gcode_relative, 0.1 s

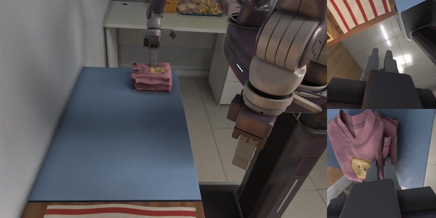R 360 -392 844, 0 50 -87, 0 -87 -50, 15. L 221 352 1050, 0 0 -100, -57 -82 0, 15. Base. Camera 410 660 1391, -9 -79 -60, -100 5 7

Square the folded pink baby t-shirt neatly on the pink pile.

T1 G91 G1 X-0.1 Y-1.2 Z-0.3 A0.3 B0.0 C0.1 S16.5
